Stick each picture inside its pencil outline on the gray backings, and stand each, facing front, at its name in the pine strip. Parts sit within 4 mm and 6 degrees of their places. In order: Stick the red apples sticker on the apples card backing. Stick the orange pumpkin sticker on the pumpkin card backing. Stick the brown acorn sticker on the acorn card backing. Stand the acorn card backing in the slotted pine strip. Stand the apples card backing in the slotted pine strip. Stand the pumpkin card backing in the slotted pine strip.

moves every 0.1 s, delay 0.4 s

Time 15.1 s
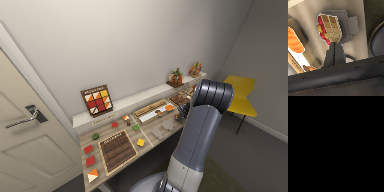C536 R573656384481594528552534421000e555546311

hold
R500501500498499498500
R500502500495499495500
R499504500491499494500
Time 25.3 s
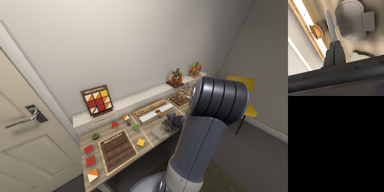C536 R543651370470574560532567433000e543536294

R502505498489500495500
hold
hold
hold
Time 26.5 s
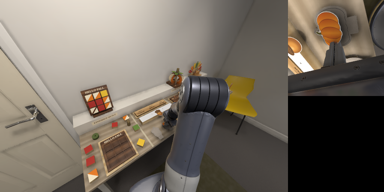C536 R544657368489597522542525413000e539538301

R500504500493500497500
R500504499496500498513
hold
hold
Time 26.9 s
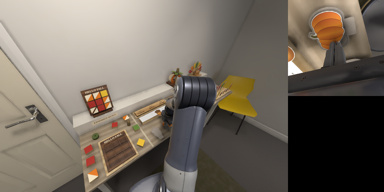C536 R544660368499600504543504410000e537541308

hold
R501501500
R503505502
R506508502500500500513
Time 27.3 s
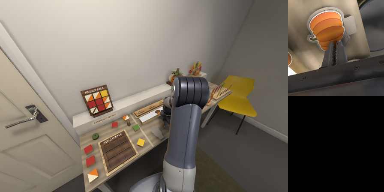C536 R544661368503600496543496410010e537543311

R506506499499500500500
R506505496498500499524
R500502500500500500500
hold
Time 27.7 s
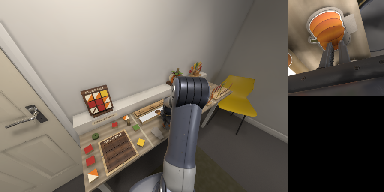C536 R545662369502600497543496410013e537543312

hold
hold
R500501499500500500482
hold
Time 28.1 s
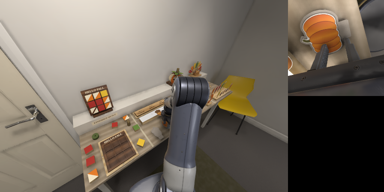C536 R546662369502600496543496410039e537544312

hold
hold
hold
R500498500500500500505
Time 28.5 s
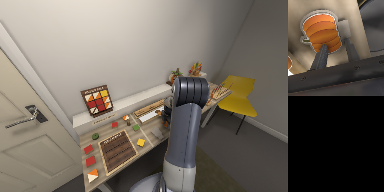C536 R546662369502600496543496410039e537544312

R501495501501500500493
R504497505502499501500
R507502509504499503500
R506506507504499503500
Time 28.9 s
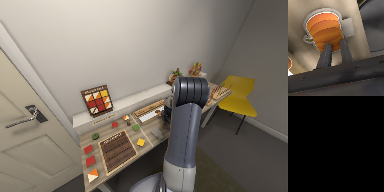C536 R546662368502600496543496410021e537544312

R503508502
R500506500499500499500
R500502500497500498506
R499491500
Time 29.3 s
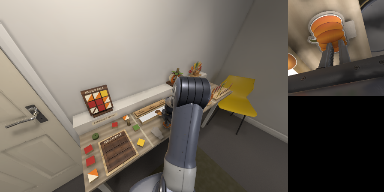C536 R547661371500600499544499410014e538544312

R499479500501500501511
R498478504507499504500
R497488507513498507500
R497494508515498509500
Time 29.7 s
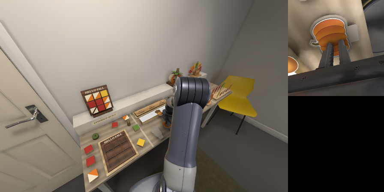C536 R548663372500600499544499410015e539544314

R497496509515498509505
R496498509515498508500
R496498509516499508503
R496498509516499509500
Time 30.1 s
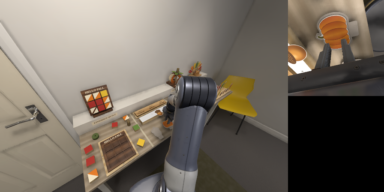C536 R547655373495600508546510412026e539541307

R497498509515498509500
R497497509515498509500
R496497509515498509505
R496498509515498508500
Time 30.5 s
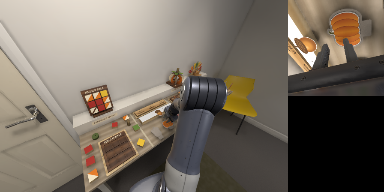C536 R545654377482593530545535418034e541539303

R496498509516498508503
R496498509516498508500
R497498510515498508500
R497497510516498509500
